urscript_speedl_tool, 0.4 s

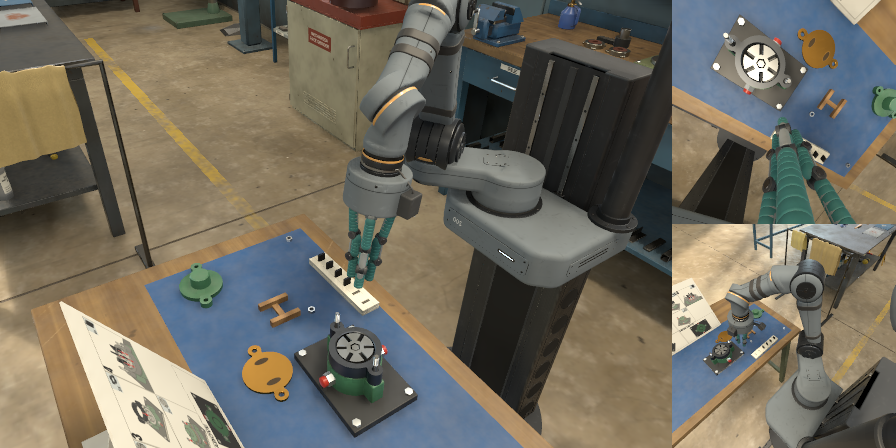R 53 591 672, -11 99 -10, -93 -14 -35, 20. Base. Camera 1580, 1 59 81, 100 -2 0

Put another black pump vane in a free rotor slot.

speedl(in_tool([-0.199, -0.061, 0.033, -0.29, 0.13, 0.49]), a=5)
rq_move(216)
set_base([0.000, 0.000, 0.000])
